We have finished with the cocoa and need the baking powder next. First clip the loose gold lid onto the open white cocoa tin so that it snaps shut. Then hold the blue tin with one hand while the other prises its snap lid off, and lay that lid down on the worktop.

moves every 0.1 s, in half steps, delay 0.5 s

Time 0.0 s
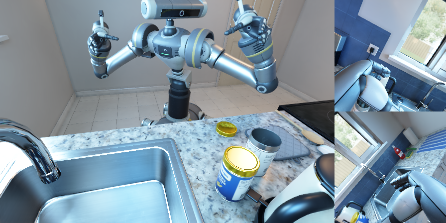C533 R437529430579512440439517423081t512489603i518589604m503590605r489590602l476588586e394589509 L552511382430531435435511575081t513510603i518411604m503411605r489410602l476412586e610568428

hold
Rt500499500i500502500
Rt500493497i500508496m500505498r500502499
Rt499487492i500515491m500512493r500508496l500504497
Rt500482488i500518488m500514491r500515490l499508494
Rt499485489i500515489m500513490r500516489l498515487
Rt499491492i500511490m500511491l498515485
Ri500507492r500508494
Rt500499498i500503496l499505494
Rt502500499 L500500500
Rr500501499 Lt500501500i500498500
Lt500507497i500492496m500495498r500498499
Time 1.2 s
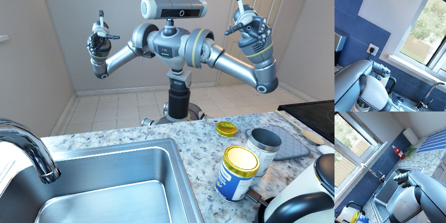C533 R437529430579512440439517423081t512471592i518606595m503605595r489605592l475597578e394589509 L552511382430531435435511575081t513510603i518411604m503411605r489410602l476412586e610568428

Lt500514492i500488493m500490494r500492496l499496497
Lt499517489i500483489m500482488r500486492l499491493
Lt500515488i500484488m500487490r500485490l498485486
Lm500491493
Li500493493m500494495r500494495l499491491
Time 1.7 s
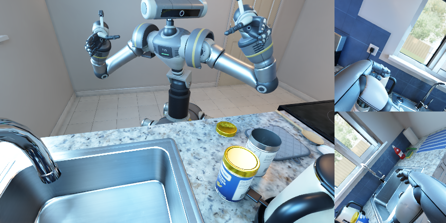C533 R437529430579512440439517423081t513469589i518610589m503610591r489611588l474605571e394589509 L552511382430531435435511575081t513512603i518410604m503410605r489410602l476412586e610568428

Li500497496r500495495
Li500501500m500499500r500498498
L498508490499502493500t500497503i500507505m500505504r500506504l501503503
L495520475499506481500t500495504i500505504r500505504
L492532464499510472500t500492507i500507506m500505504r500505504l501505505
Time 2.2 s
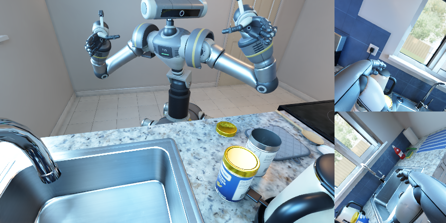C533 R437529430579512440439517423081t513469589i518610589m503610591r489611588l474605571e394589509 L552511382430531435435511575081t513531590i518392592m503393593r489393592l475400576e610568428

L492538460496512469500t500491507m500505504r500504504
L491538461495512466500i500505503m500505503r500505503
L492540464497514467500t500499500i500504502m500505503r500504503
L492540469494512468500t500500499i500503502
L491542473494512468500t500499500r500501501
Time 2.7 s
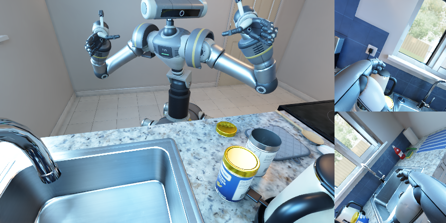C533 R437529430579512440439517423081t513469589i518610589m503610591r489611588l474605571e394589509 L551514378432537437439518577081t513528592i518395594m503394595r489395593l476402578e610570429

L491544477494512468500t500497502i500502501
L491544482492512467500t500486506i500508503m500505502
L493544487492512467500t500499501i500501500m500499500
L493546492492514467500t500493503i500503502m500502501
L494546495492514467500t500507497i500495498m500498499
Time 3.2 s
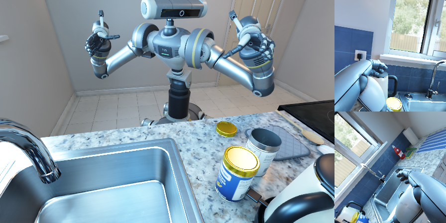C533 R437529430579512440439517423081t513469589i518610589m503610591r489611588l474605571e394589509 L549526369439556443458538583081t513521597i518402599m503401599r489400597l477403579e610575432

L496544498493514469500t500505498m500499500e508512524
L497544501493516469500
L499544502494518468500
L500542504496518469500
L503540508495518470500
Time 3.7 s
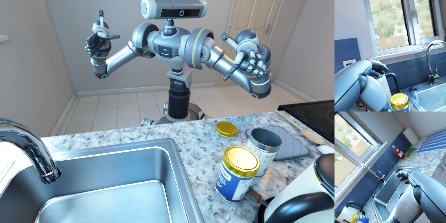C533 R437529430579512440439517423081t513469589i518610589m503610591r489611588l474605571e394589509 L547541365454571446487554583081t513514601i517405601m503403600r489401597l477403579e610580437

L503540508498518470500
L503538511498520470500
L504536513500520470500
L504536513500520470500
L506534514502520470500
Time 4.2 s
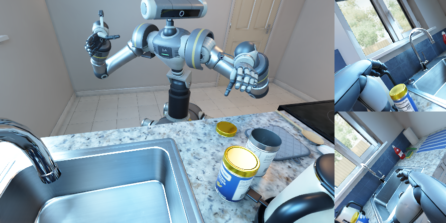C533 R437529430579512440439517423081t513469589i518610589m503610591r489611588l474605571e394589509 L547552366467579449515558580081t513519599i518402599m503401600r489401597l477403579e612583444

L508534515502520470500
L507532517504520471500
L509532518504520471500
L512532520503522472500
L515534524502524474500
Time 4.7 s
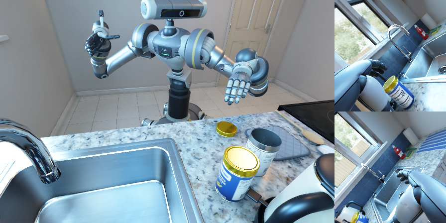C533 R437529430579512440439517423081t513469589i518610589m503610591r489611588l474605571e394589509 L549563370484587454548548573081t513519599i518402599m503401600r489401597l477403579e615582449

L517534527502524474500
L520534531504526475500
L521536533504526475500
L521536533504526475500
L520530531503524477500
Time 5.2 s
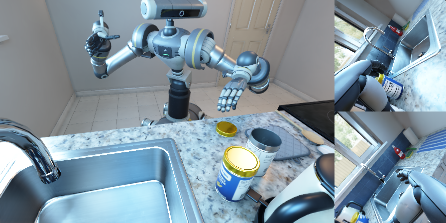C533 R437529430579512440439517423081t513469589i518610589m503610591r489611588l474605571e394589509 L552572374498590457571531563081t513519599i518402599m503401600r489401597l477403579e617581454

L517524524503520481500
L510516516501512489500e505492516
L503508506500504496500e504494509
hold
hold
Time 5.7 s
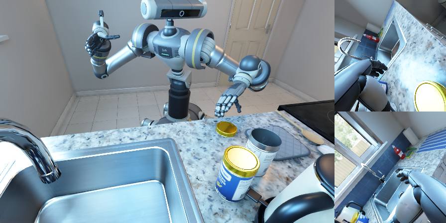C533 R437529430579512440439517423081t513469589i518610589m503610591r489611588l474605571e394589509 L558581383509591459590510543081t513519599i518402599m503401600r489401597l477403579e618581462

L501502498t500499500m500501500r500501500
L502520496t500498501r500502501l500502502
L499540493502500501500t500492503i500503502m500502501r500503502l500503502
L499548493t500499501i500501501m500501501r500501501l500501501
L500548496t500497501i500502501r500502501l500501501
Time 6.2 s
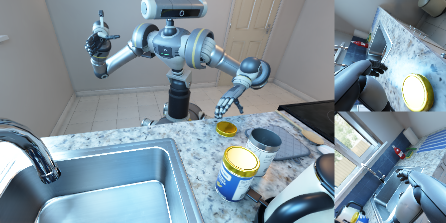C533 R437530430579512440439517423081t513469589i518610589m503610591r489611588l474605571e394589509 L560584386513590459593503536081t513519599i518402599m503401600r489401597l477404579e619581464

L499542497t500485504i500508503m500505501
L498532499t500503499i500502501m500501501
L500522500t500502500i500504503m500504503r500504503l500503502
L500512500t500509497i500504503m500506504r500508503l500506504
Lt500504498i500509504m500510503r500511503l500508505
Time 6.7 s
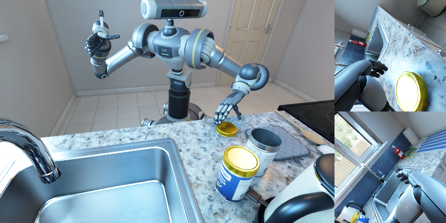C533 R437530430579512440439517423081t513469589i518610589m503610591r489611588l474605571e394589509 L560593385513591460593503536081t513515600i517403600m503403601r490403598l477405581e618583468

Li500511503m500511502r500511501l500508505
Li500511501m500511500l500507504
Lt500489504i500502501m500502501r500503500l500504502
Lt500471506i500509502m500505500r500502500l500503501
Lt500499500i500501499m500502500r500504500l500499500
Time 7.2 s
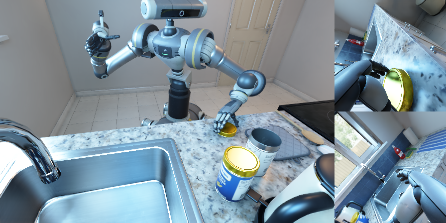C533 R437529430579512440439517423081t513469589i518610589m503610591r489611588l474605571e394589509 L560600385513591460593503536081t513516601i517409604m503409604r490409601l477410584e618585469

Lt501494501i500510501m500505499r500504500l500502501
Lt501475503i500520502m500511500l500503502
L500496500t502452500i499524500m500513499
L500480500t502452499i499525500
L500460500t502453498i499527499m500515499r500502500l500502501
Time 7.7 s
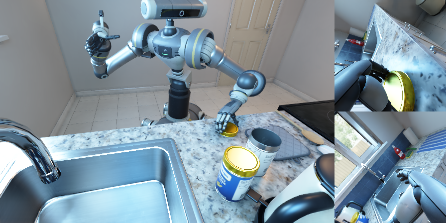C533 R437529430579512440439517423081t513469589i518610589m503610591r489611588l474605571e394589509 L560599385513591460593503536081t512510603i517415606m503417606r490418602l477419589e618585469

L504436493498502499500i499530499m501517499
L506420485496502500500m501518499
L509414471493502501500t501456498m501519499
L513412457493502501500
L513414448493504501500
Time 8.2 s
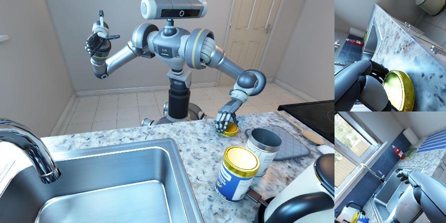C533 R437529430579512440439517423081t513469589i518610589m503610591r489611588l474605571e394589509 L560597385513591460593503536078t513508603i518418606m503418605r490422602l477422591e618583468

L513420444491504500500
L515430433490502502500
L513440423492502503500
L514464413492502503500t501457498
L514488408494500503500
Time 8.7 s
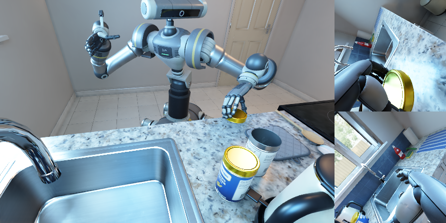C533 R437529430579512440439517423081t513469589i518610589m503610591r489611588l474605571e394589509 L562574377511588455594505534078t513508603i517417605m503418605r490423602l477423591e620575453

L513508414494500503500
L512520430e497470480
L510520451496500503500
L504516471
L500508487
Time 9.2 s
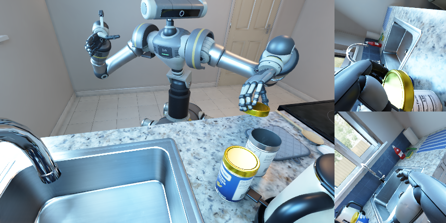C533 R437529430579512440439517423081t513469589i518610589m503610591r489611588l474605571e394589509 L566559356508585448595509531078t513508603i517417605m503418605r490423602l477423591e618563439

Lt500458498i499532499
hold
hold
L503508506495498502500
L505514512492498503500
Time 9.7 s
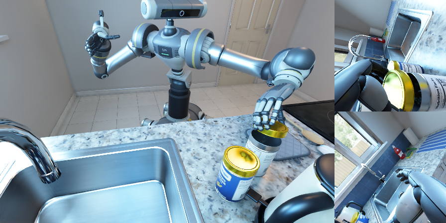C533 R437529430579512440439517423081t513469589i518610589m503610591r489611588l474605571e394589509 L568563341506584446595512530078t513508603i517417605m503418605r490423602l477423591e617557435

L504514509
L501510503
L500512500
L501510498
L500506496
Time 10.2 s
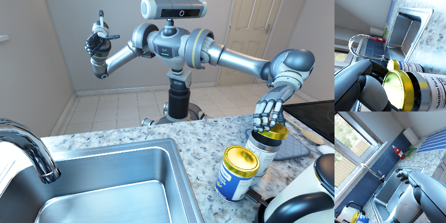C533 R437530430579512440439517423081t513469589i518610589m503610591r489611588l474605571e394589509 L568564342506583444594514531078t512508603i517417605m503418605r490423602l477423591e618561437

L497504494t500459498m502519499
L497504494
L498502495
L499504497
L497506496504500497500
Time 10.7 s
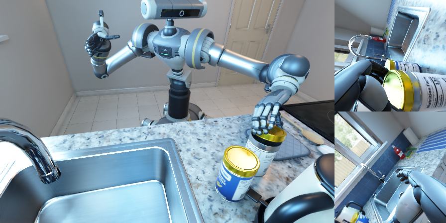C533 R437529430579512440439517423081t513469589i518610589m503610591r489611588l474605571e394589509 L569567342506582443594515531078t512508603i517417605m503418605r490423602l477423591e618562438

L498506495512500495500
L498506495519500494500
L498506495523500491500t501460499i499533499m500520499
L497506494523500491500
L498504495514500494500
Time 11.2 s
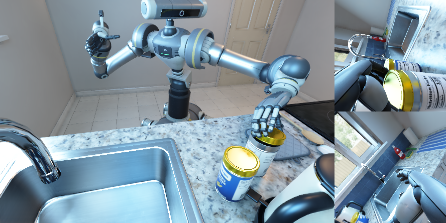C533 R437529430579512440439517423081t513469589i518610589m503610591r489611588l474605571e394589509 L568568341506582443594514531078t511508603i518417605m504417605r490424602l477423591e618560437

hold
hold
L500508500t502460499i498533499
L500518500
L500520500
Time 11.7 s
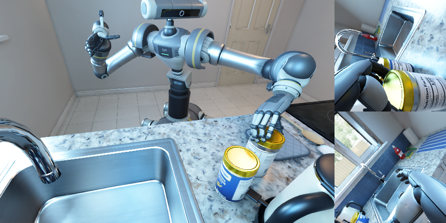C533 R437529430579512440439517423081t513469589i518610589m503610591r489611588l474605571e394589509 L568570340512591460595502532078t511508603i519418605m504418605r490424602l477423591e615552430

L500518500
L501524498502500501500
L502526496t504460499r500505500
L502524496
Lt504452497i500527500m501516499r500503500
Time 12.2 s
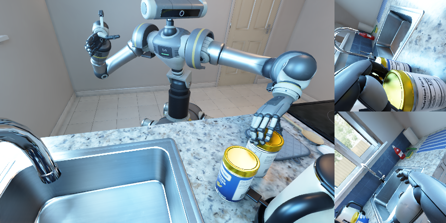C533 R437529430579512440439517423081t513469589i518610589m503610591r489611588l474605571e394589509 L568572340512591459595502532078t512508603i518418605m503418606r490424602l477423591e615553431

L502514496r500499500
L502504496
L502494496r500501501
L502486496t504453497i499528500r501504501
L499486497
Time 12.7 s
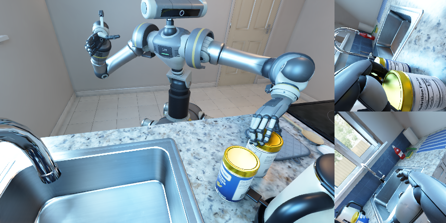C533 R437530430579512440439517423081t513469589i518610589m503610591r489611588l474605571e394589509 L568572340512590459595502532078t510509603i517418605m503418605r489425602l477423591e616553431

hold
L499494502m500517499r500500499
hold
Lr500498500
L500502500
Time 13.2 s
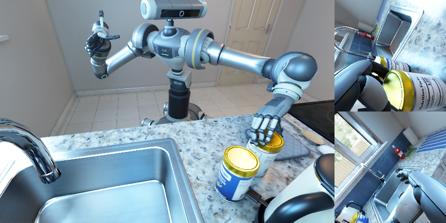C533 R437529430579512440439517423081t513469589i518610589m503610591r489611588l474605571e394589508 L568571339512591460595501532078t511508603i519417605m504417605r490426603l477423591e615553430

L500508500t501465500i499522501m500513499
L500510500t500488502i499507501m500505500r500501500
L499506502t500501500i500499500m500499500
Lr500500499l500499500
hold
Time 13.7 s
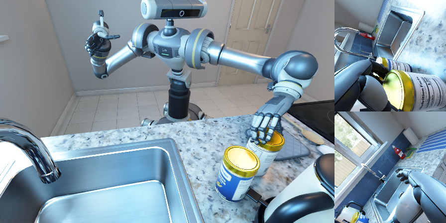C533 R437529430579512440439517423081t513469589i518610589m503610591r489611588l474605571e394589509 L568570340512591460595502532078t511508603i518417605m504417605r490424602l477423591e615553430

Lt500499500i500500501m500499500r500499500l500498499
Lt500501500i500498500m500497500r500497500l500496498
Lt500504499i500495499m500493500r500492500l500493497
Lt501507497i499492496m500490497r500489500l499488494
Li499490495r500485497l499485491
Lt501503498i499489494r500487497l499490494
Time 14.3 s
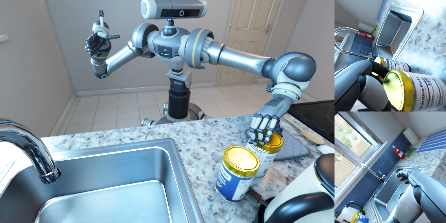C533 R437529430579512440439517423081t513469589i518610589m503610591r489611588l474605571e394589509 L568572340512591460595502532081t512511603i519414605m504415605r489424602l477423591e615553431

L500502500i500495497
Lt502500500i500499499l499497498
L500500500t500500499i500500499m500499499r500498499l500498498
L502486501t500502499i500498498m500498499r500498499l500498498
L502466501t499501499i500497498m500501500r500501500l500500499
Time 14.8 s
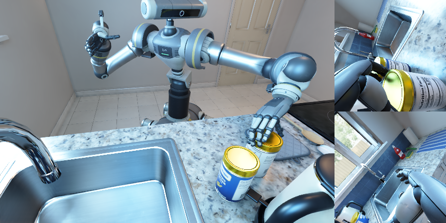C533 R437529430579512440439517423081t513469589i518610589m503610591r489611588l474605571e394589509 L568572340512591460595502532081t513517600i518407602m503405603r489410601l477410584e615553431

L487454491497502501500t499503498i500495496m500498498r500498499l500497497
L465450477496506500500t500502499i500495496
L443458461496510500500i500495496l499497497
L428474447494510499500i500496497r500499499l499497498
L427490442496510500500i500496497
